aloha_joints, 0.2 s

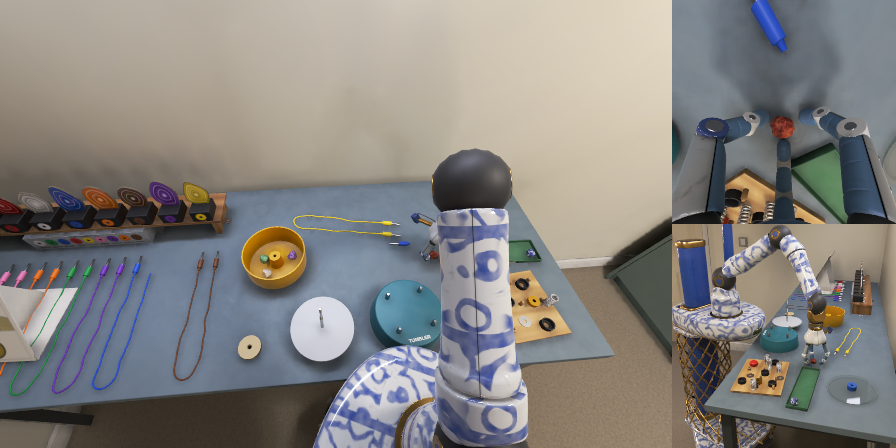R joints -23 49 -26 98 32 41 23, 545 37 14, 0 1 -100, 74 -68 -1, 41, tips 0 -28 146, 25 13 146, -25 14 146. Torso joints 586. Base. Head 19 52. Camera 10 175 753, 58 20 -79, 32 -95 0
[-0.410, 0.858, -0.462, 1.710, 0.554, 0.710, 0.397, 0.29, 0.000, -0.028, 0.146, 0.025, 0.013, 0.146, -0.025, 0.014, 0.146, 0.586, 0.000, 0.000, 0.000, 0.328, 0.909]

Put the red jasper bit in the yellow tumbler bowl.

[-0.399, 0.863, -0.453, 1.707, 0.560, 0.710, 0.389, 0.23, 0.000, -0.023, 0.146, 0.021, 0.012, 0.147, -0.023, 0.013, 0.147, 0.585, 0.000, 0.000, 0.000, 0.327, 0.909]
